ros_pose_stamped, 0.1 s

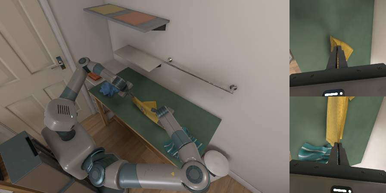R 601 -295 163, 47 0 -88, 88 -1 47, 4. L 603 92 162, 47 0 -88, 88 -1 47, 4. Base. Camera 75 -496 995, 52 44 -73, 66 -75 2
right_pose: {position: {x: 0.6006, y: -0.2951, z: 0.1625}, orientation: {x: 0.689, y: 0.682, z: 0.173, w: 0.173}}
right_gripper: {position: 0.0040}
left_pose: {position: {x: 0.6029, y: 0.0925, z: 0.1621}, orientation: {x: 0.689, y: 0.683, z: 0.169, w: 0.171}}
left_gripper: {position: 0.0040}
base: {forward: 0.0000, left: 0.0000, turn_left: 0.000}

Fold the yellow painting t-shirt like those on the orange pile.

right_pose: {position: {x: 0.5790, y: -0.2943, z: 0.1396}, orientation: {x: 0.693, y: 0.685, z: 0.161, w: 0.160}}
right_gripper: {position: 0.0058}
left_pose: {position: {x: 0.5812, y: 0.0933, z: 0.1385}, orientation: {x: 0.692, y: 0.686, z: 0.158, w: 0.158}}
left_gripper: {position: 0.0061}
base: {forward: -0.0002, left: 0.0000, turn_left: 0.000}
